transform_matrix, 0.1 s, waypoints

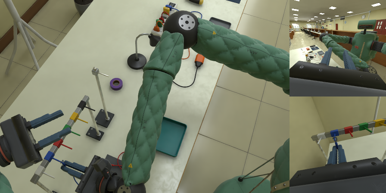R 822 229 267, 98 -10 -18, -10 -99 0, 5. L 801 183 484, -69 -72 3, -70 67 -24, 36. Camera 527 398 1079, 16 -49 -86, -95 -31 0
right matrix: 0.180 -0.101 0.978 0.822 -0.018 -0.995 -0.099 0.229 0.983 0.001 -0.181 0.267; gripper: 0.005
left matrix: -0.152 -0.704 -0.693 0.801 0.183 0.669 -0.720 0.183 0.971 -0.237 0.028 0.484; gripper: 0.036

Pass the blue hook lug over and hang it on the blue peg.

right matrix: 0.169 -0.099 0.981 0.839 -0.014 -0.995 -0.098 0.228 0.986 0.003 -0.169 0.265
left matrix: -0.153 -0.704 -0.693 0.801 0.181 0.669 -0.720 0.183 0.971 -0.236 0.025 0.483
